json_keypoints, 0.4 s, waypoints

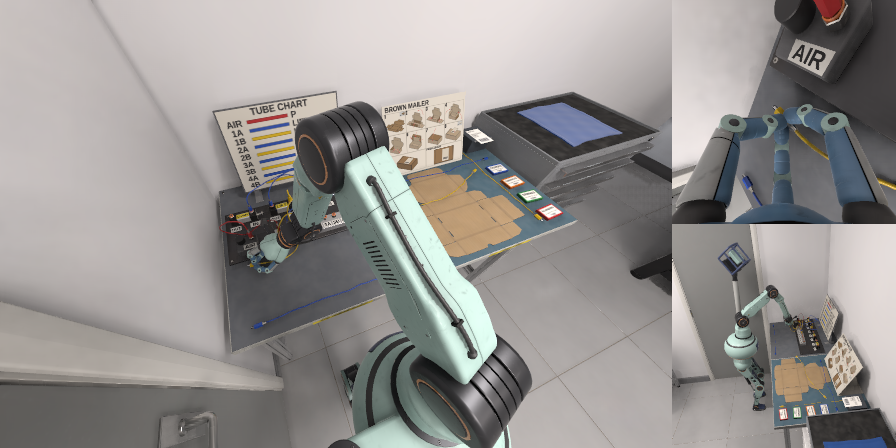R 452 316 36, 10 73 -67, -9 -67 -74, 1, tips 0 -4 139, 10 2 143, -10 2 143. Base. Head -20 53. Camera 38 185 709, 56 -21 -80, -34 -94 0
{"arm": {"points": [439.6, 228.4, 116.9, 452.7, 323.3, 43.9, 450.9, 309.6, 28.7], "thumb": [0.0, -4.1, 139.1], "index": [10.3, 2.0, 142.5], "middle": [-9.9, 2.4, 142.6]}, "base": [0.0, 0.0, 0.000], "head": [-0.350, 0.926]}

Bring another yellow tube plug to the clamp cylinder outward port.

{"arm": {"points": [484.4, 260.2, 228.1, 464.5, 343.0, 140.9, 473.2, 308.0, 116.5], "thumb": [0.0, 11.6, 127.7], "index": [-20.6, -12.1, 114.8], "middle": [20.8, -11.6, 114.7]}}
